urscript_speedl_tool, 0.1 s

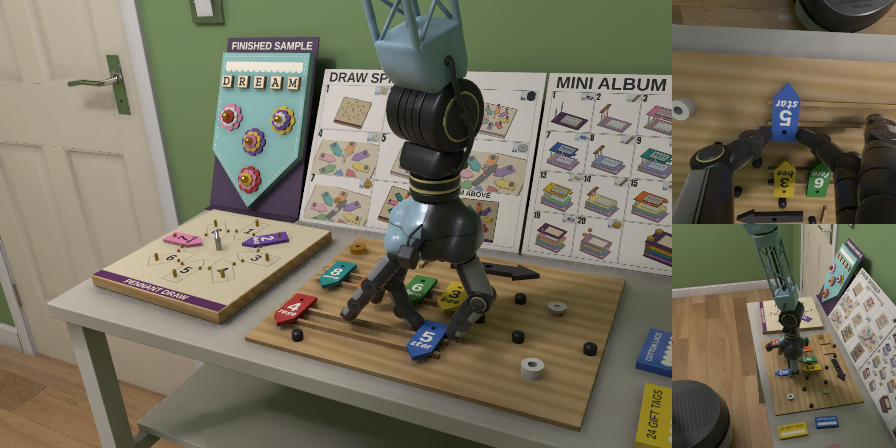R 91 462 718, -2 100 1, -87 -2 50, 30, tips 0 -28 175, 30 111 168, 0 25 177, -30 101 173. Camera 495, -3 40 92, 100 8 0

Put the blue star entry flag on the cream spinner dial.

speedl(in_tool([0.006, 0.007, -0.069, 0.01, 0.00, 0.09]), a=5)
rq_move(230)
set_thumb([0.000, 0.000, 0.000])
set_index([0.000, 0.012, -0.004])
set_middle([0.000, 0.000, 0.000])
set_ring([0.000, 0.000, 0.000])
